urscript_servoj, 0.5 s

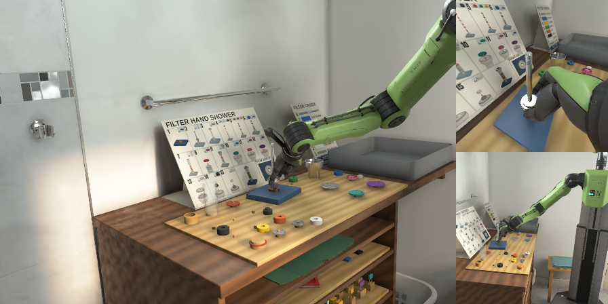R joints -4 46 86 -94 149, 358 -603 68, 35 -40 -85, -76 -65 0, 22, tips 14 21 124, 14 71 125, 7 44 63, -10 43 55. Torso joints 772. Base. Camera 914 514 427, -33 -92 -21, -93 35 -6
servoj([-0.0698, 0.8021, 1.5088, -1.6377, 2.5989])
rq_move(198)
set_thumb([0.014, 0.021, 0.124])
set_index([0.014, 0.071, 0.125])
set_middle([0.007, 0.044, 0.063])
set_ring([-0.010, 0.043, 0.055])
set_torso([0.772])
set_base([0.000, 0.000, 0.0000])

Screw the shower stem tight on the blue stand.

servoj([0.3489, 0.6980, 1.0560, -1.9140, 2.7046])
rq_move(238)
set_thumb([0.017, 0.049, 0.116])
set_index([0.019, 0.042, 0.116])
set_middle([0.007, 0.044, 0.064])
set_ring([-0.010, 0.042, 0.056])
set_base([0.000, 0.000, 0.0001])
